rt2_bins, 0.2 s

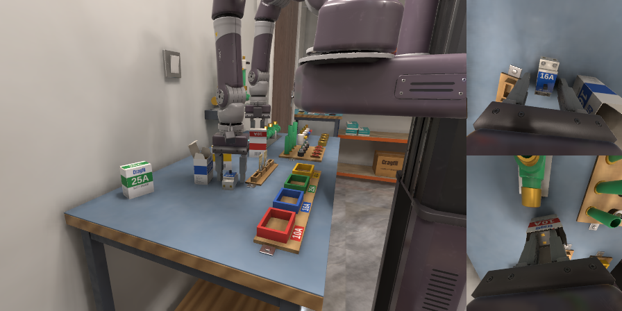R 348 -281 931, -1 4 -100, -96 -28 0, 24. L 324 21 873, 0 0 -100, 98 21 0, 56. Base. Camera 56 609 1121, 39 -88 -28, -91 -41 0

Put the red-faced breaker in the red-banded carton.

0 128 128 128 128 128 128 148 128 128 127 128 128 128 180 128 128 128
